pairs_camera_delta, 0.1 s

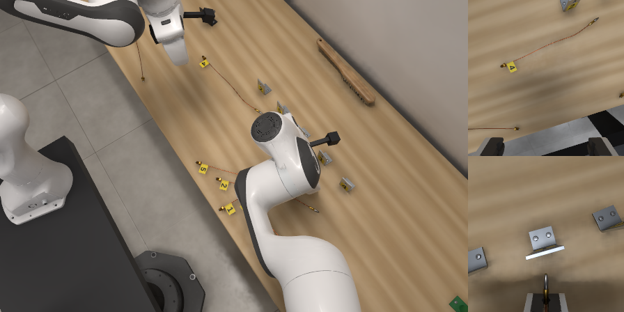R 191 13 973, 45 26 86, 27 87 -41, 4. L -140 -288 951, 17 40 90, 25 87 -43, 80. Camera 954, -8 -40 -91

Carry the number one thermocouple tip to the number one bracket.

R: position x=+2 y=+0 z=-1 rotation rx=-0.1 ry=-0.4 rz=-0.9 grip=-4 | L: position x=+0 y=+0 z=+0
